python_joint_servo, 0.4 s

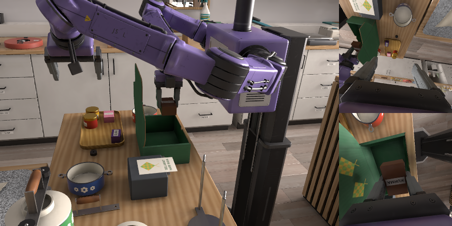R joints 115 18 76 123 -47 -88 35, 307 13 177, 0 -1 -100, -100 -1 0, 53. L joints 107 49 94 67 -13 -117 -24, 580 250 372, 0 -59 -81, 100 1 0, 94. Torso joints 747. Base. Camera 477 998 603, -16 -89 -42, -99 16 3
right.servo_j([2.004, 0.309, 1.331, 2.144, -0.822, -1.528, 0.604])
right.gripper.move(0.053)
left.servo_j([1.869, 0.855, 1.636, 1.165, -0.224, -2.043, -0.419])
left.gripper.move(0.094)
torso.move(0.747)
base.move(0.000, 0.000, 0.000)

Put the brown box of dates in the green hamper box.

right.servo_j([1.910, 0.103, 1.302, 1.997, -0.926, -1.457, 0.616])
right.gripper.move(0.051)
left.servo_j([1.869, 0.855, 1.636, 1.167, -0.224, -2.042, -0.419])
